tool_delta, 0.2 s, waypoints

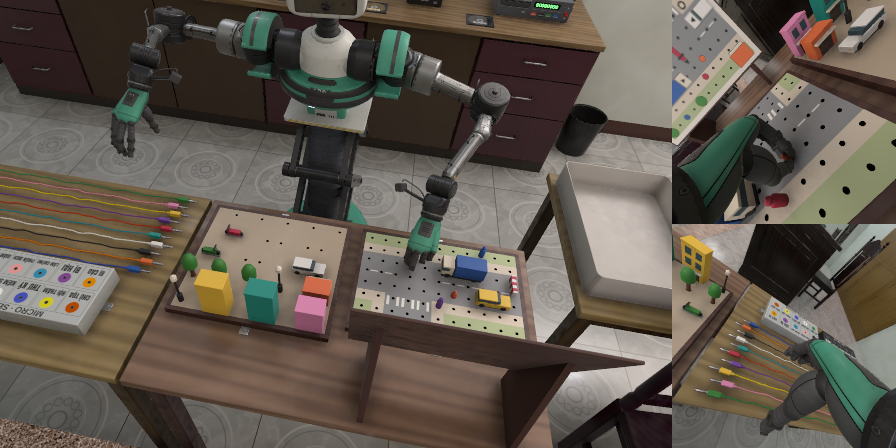R -491 766 996, 0 100 -1, -37 -1 -93, 96, tips 15 -12 123, 21 106 124, 4 106 125, -13 107 122, -28 104 102. L 259 952 756, 0 100 -3, 39 3 92, 3, tips 15 -37 124, 25 -52 126, 6 -59 126, -10 -43 56, -22 -42 51. Base. Camera 1790, 4 73 68, 100 -5 0

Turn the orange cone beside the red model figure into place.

R502502501500500500500t500500500i500500500r500500500l500500500 L501504516497501501497t502487496i498507497m500509497r500500500l500500500 B500500500
